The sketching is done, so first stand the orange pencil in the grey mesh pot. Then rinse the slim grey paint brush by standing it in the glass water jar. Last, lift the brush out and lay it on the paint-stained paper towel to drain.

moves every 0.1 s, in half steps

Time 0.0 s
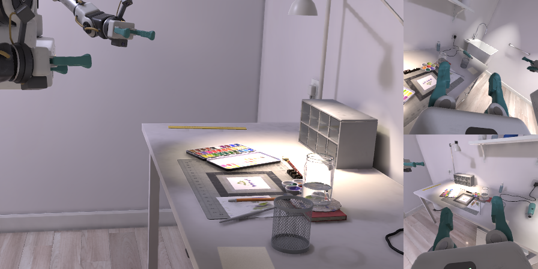C514 R448533509573507568567475430072e385459499 L464527627571507430430491429072e369485697

R500500500500500500460
R503498500502500503460
R509498498509502508460e516494501
R519498495519504518500e533488500
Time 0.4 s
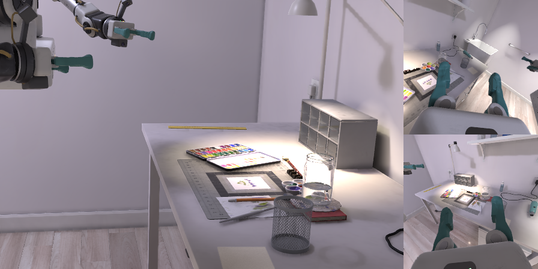C514 R448533508574507567567479429072e386459499 L464527627571507430430491429072e369485697

R531496494529506531500e552486503
R541496491540510542460e552484506
R548496491548512549484
R550496490552514551500
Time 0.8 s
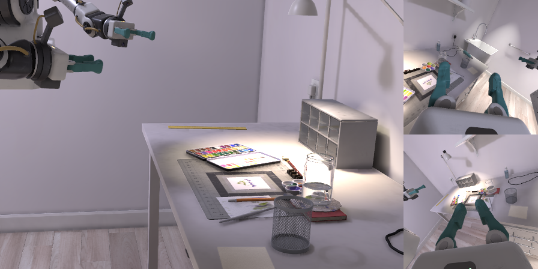C514 R458532506575511565562523425017e396456500 L464527627571507430430491429072e369485697

R552494488553516553500
R553496490554516552500
R554498492554516552500
R552500493554518552500
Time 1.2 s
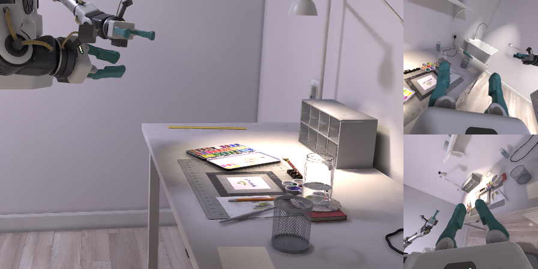C514 R469532504577515562537569438017e403455501 L464527627571507430430491429072e369485697

R554500494554520552500
R553502497556520550500
R553504497558520549500e522504499
R552506498558522549500
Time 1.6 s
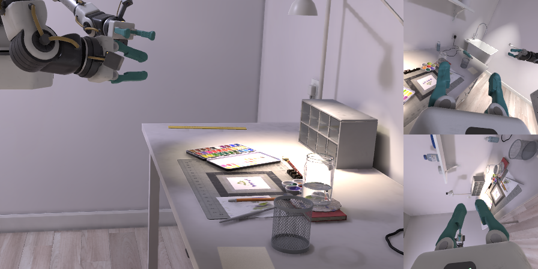C514 R480533504579519558500595469017e408455502 L464527627571507430430491429072e369485697

R553508500556522548500 L498498501
R552510503556522548500
R554512504556524548500
R552514506555526546500
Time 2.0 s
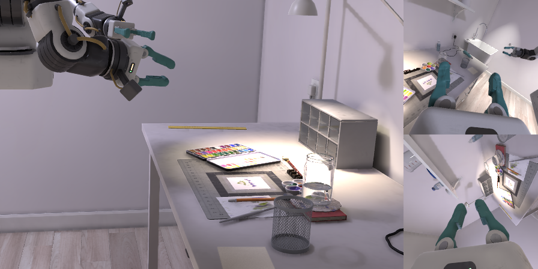C514 R491535504581524554465593511017e414456502 L464527627571507430430491429072e368484697

R550514507557526545500
R550516510557526545500e523510497
R548516511557528545500e520510497
R547518512557528542500
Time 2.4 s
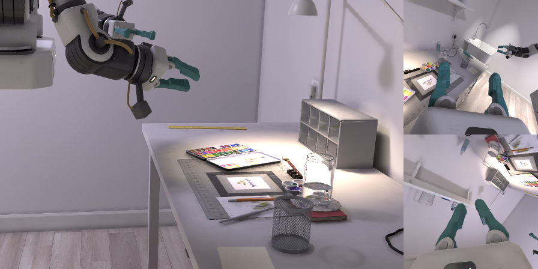C514 R502538506582529550445565553017e420458501 L464527627571507430430491429072e369484697

R547520515557528542500
R546522518557530542500
R545524519559532541500
R543526520558532539500
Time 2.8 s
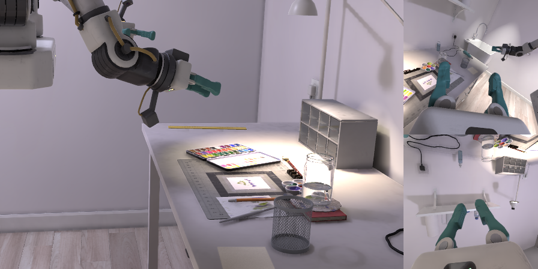C514 R512543510583533545447520582017e426461501 L464527627571507430430491429072e369484697

R541528521558532539500
R540530522559534538500
R538532527559534538500e524524495
R536532531558534536500e522526493
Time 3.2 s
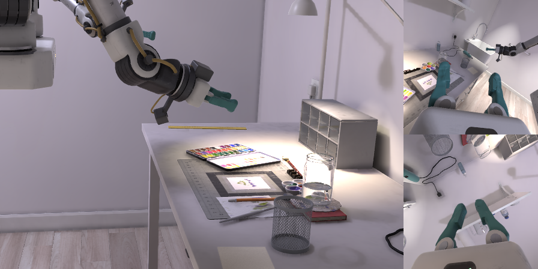C514 R520549514583537541465477591017e432466501 L465527627571507430430491429072e369484697

R533534530558536536500e524526495
R530536533557536535500e525528496
R529538535557538535500e525532496
R528540539558538534500
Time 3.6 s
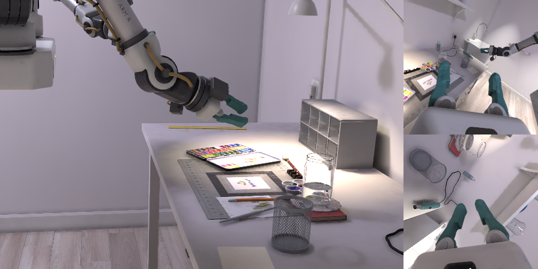C514 R528558522583543536503432574017e437472500 L465527627571507430430491429072e369485697

R523540540557540532500
R518544544559540531500
R515546546557540529500
R514548547557542529500
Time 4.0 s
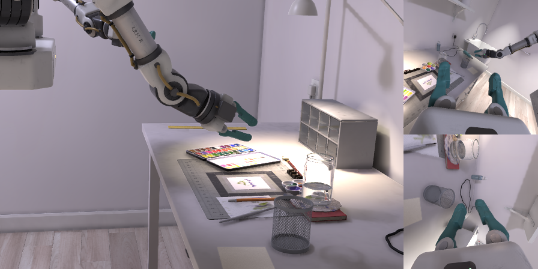C514 R532568531583547531536414535017e443480500 L465527627571507430430491429072e368484697

R510548550557542529500
R506550554556544528500
R501552557556544528500
R495556559555544526500
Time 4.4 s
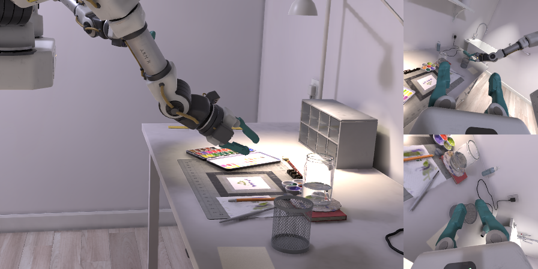C514 R534579542581552526557419485017e449489502 L465527627571507430430491429072e368484697

R493558563555546526500
R487560565554548524500
R482562569555548523500
R473564573555548523500
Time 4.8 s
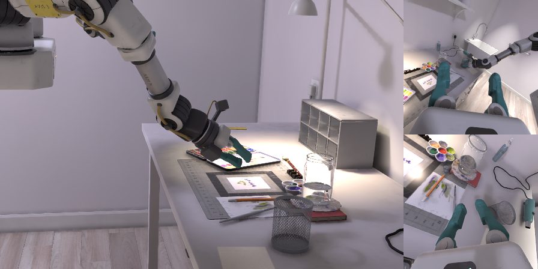C514 R531592556579557521556445438017e455501506 L465527627571507430430491429072e368484697

R468566577554548522500
R462566579551548521500
R459568579550548520500
R461560570545544516500
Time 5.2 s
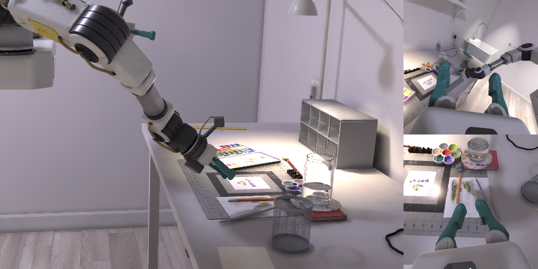C514 R524606572577562516534481408017e457519511 L464527627571507430430491429072e368484697

R465550559537536512500
R473534543526526508500
R482522526516518505500
R490510513510510503500
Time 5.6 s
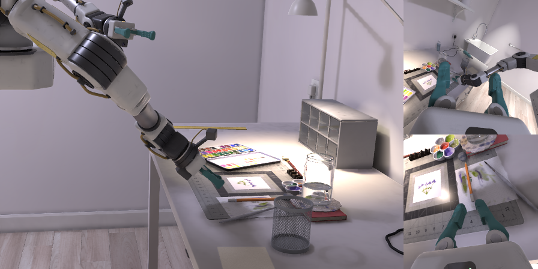C514 R519613580576564513517499402017e455532515 L464527627571507430430491429072e368484697

hold
R498500501
hold
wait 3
R499496498
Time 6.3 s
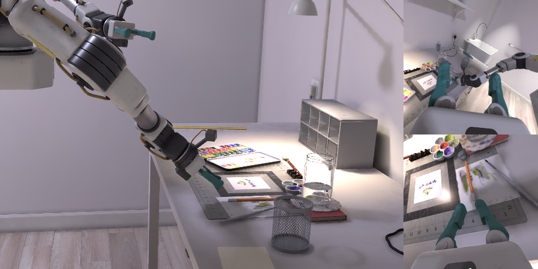C514 R519614581576564513517500401017e455533516 L464527627571507430430491429072e368484697

hold
R498496497
hold
R497498500
hold
R500500500
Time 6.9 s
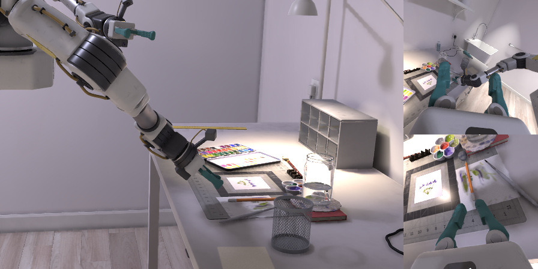C514 R519613580576564513517500401017e455533516 L464527627571507430430491429072e368484697

R510506500
R522516503
R539528505500498500500
R548536504
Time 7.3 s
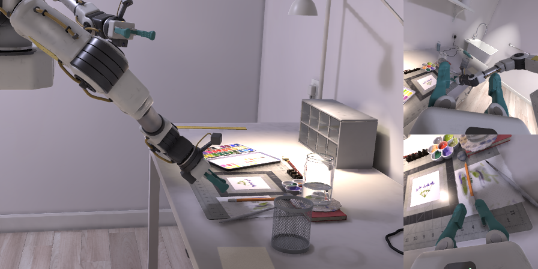C514 R524617581576564513517500402017e456535519 L464527627571507430430491429072e368484697

R540536502
R524530502
R510522500
R500516500
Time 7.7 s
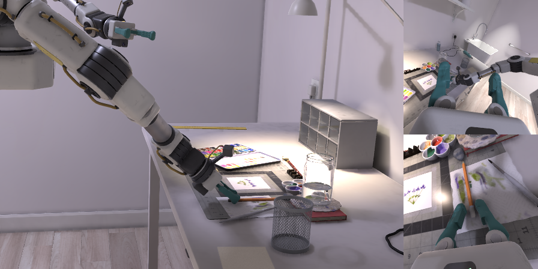C514 R530623582575564514518500402017e456539526 L465527627571507430430491429072e368484697

hold
R499508498500500500483
hold
hold
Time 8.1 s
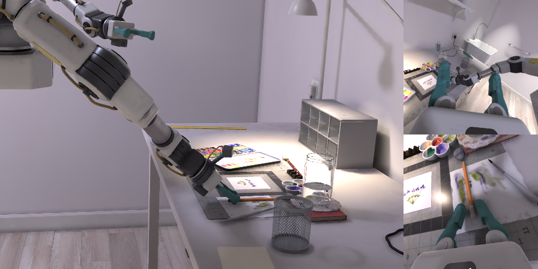C514 R530623582576563514518500402017e456540526 L464527627571507430430491429072e369485697

hold
R497508500
hold
hold
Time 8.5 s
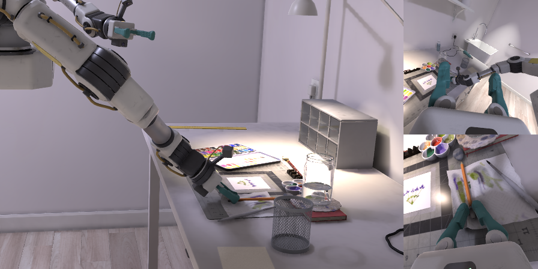C514 R530624582576563513518500402006e456540526 L464527627571507430430491429072e369485697

hold
hold
hold
R497498500
R497488500
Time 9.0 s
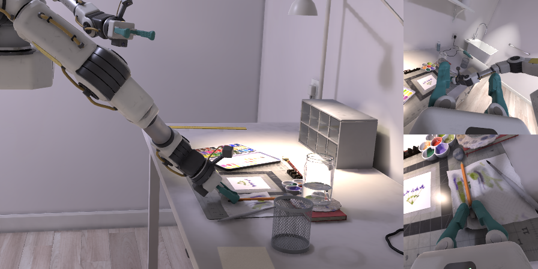C514 R530624582576564514518500402006e456540526 L464527627571507430430491429072e369485697

R498470501
R499454498
R497456500
R499470498
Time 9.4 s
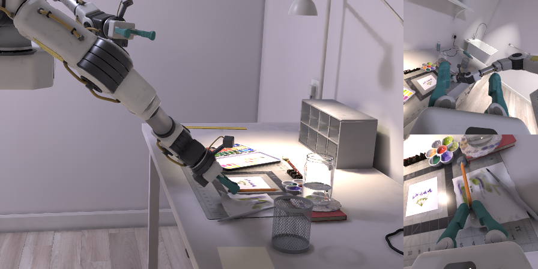C514 R530617582576564514518500402006e457535522 L464527627571507430430491429072e368484697

R499484498500500500500e507484500
hold
hold
hold
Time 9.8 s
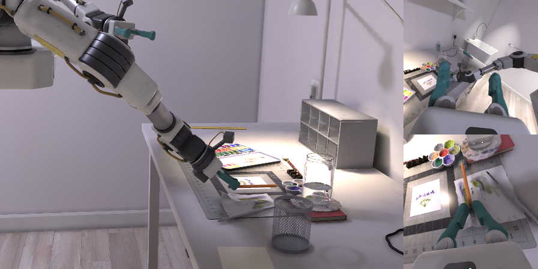C514 R530615582576564514518500402006e458533522 L465527627571507430430491429072e368484697

hold
R500492497494496499500
R501484494489492498500
R502470489476486498500
R504460482465478497500
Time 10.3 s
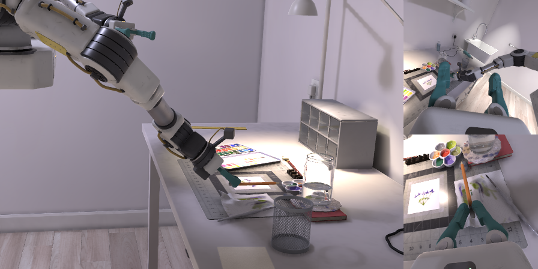C514 R530613581575564513522494403006e460529522 L464527627571507430430491429072e368484697

R507450472452470494500
R511440462442464494500
R516434448439462496500
R517430439438460497500
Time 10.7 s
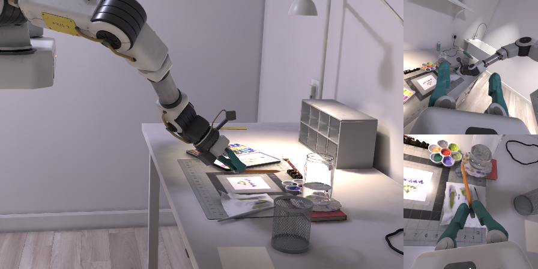C514 R532602575576565507541461418006e464511522 L465527627571507430430491429072e368484697

R519428433437460500500
R521426426437460500500
R523426422437460503500
R524428416437460503500
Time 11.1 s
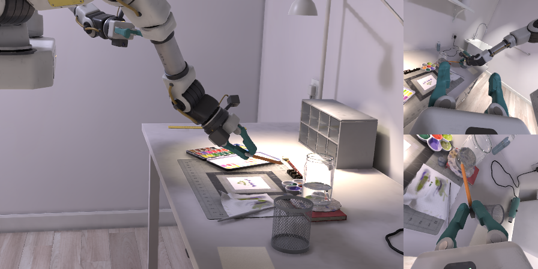C514 R537586559575566499561430462006e463490525 L464527627571507430430491429072e368484697

R524430416438460504500
R524434416439460506500
R524440419439460509500
R522446420439460509500
